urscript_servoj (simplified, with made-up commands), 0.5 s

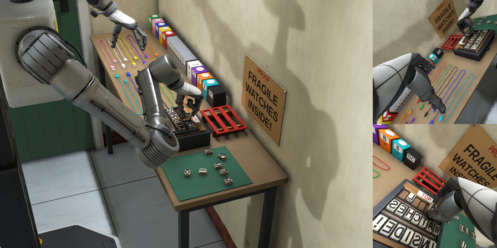R joints 39 21 -63 111 12 -96 76, 554 1 103, -7 0 -100, 100 0 -7, 10, tips 16 32 134, 17 69 135, 7 48 68, -11 47 60. L joints 12 106 -32 127 -102 29 -161, 425 359 238, 0 0 -100, -91 42 0, 104, tips 9 10 133, 25 -112 135, 6 -113 135, -11 -113 131. Torso joints 819. Base. Camera 38 -1388 1048, 29 78 -56, 94 -34 0
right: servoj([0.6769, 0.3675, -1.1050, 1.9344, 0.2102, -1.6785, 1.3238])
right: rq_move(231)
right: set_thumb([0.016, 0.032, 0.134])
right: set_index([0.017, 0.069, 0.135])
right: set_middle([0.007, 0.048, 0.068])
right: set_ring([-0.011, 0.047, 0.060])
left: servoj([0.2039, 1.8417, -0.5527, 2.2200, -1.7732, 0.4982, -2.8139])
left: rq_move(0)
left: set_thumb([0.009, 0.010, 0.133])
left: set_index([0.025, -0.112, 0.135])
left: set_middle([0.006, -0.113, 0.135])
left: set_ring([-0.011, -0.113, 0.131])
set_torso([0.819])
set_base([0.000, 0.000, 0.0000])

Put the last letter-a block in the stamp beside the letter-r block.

right: servoj([0.6539, 0.3578, -1.1176, 1.8837, 0.1945, -1.6322, 1.3282])
right: rq_move(255)
right: set_thumb([0.016, 0.041, 0.132])
right: set_index([0.018, 0.061, 0.133])
right: set_middle([0.007, 0.048, 0.067])
set_base([0.000, 0.000, 0.0003])
